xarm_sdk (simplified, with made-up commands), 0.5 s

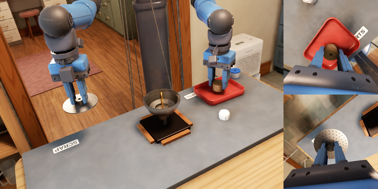R 633 -250 175, 0 0 -100, 0 100 0, 23. L 461 196 61, 0 0 -100, -63 -78 0, 40. Base. Camera 1269 -39 561, -85 -4 -53, 3 99 -13
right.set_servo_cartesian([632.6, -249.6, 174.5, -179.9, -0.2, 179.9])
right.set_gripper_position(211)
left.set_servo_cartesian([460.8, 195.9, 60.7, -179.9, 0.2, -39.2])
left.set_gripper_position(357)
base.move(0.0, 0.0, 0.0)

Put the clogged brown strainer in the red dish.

right.set_servo_cartesian([632.6, -249.7, 174.9, -179.9, -0.1, 179.9])
right.set_gripper_position(158)
left.set_servo_cartesian([460.5, 196.1, 47.4, -179.9, 0.1, -39.2])
left.set_gripper_position(511)
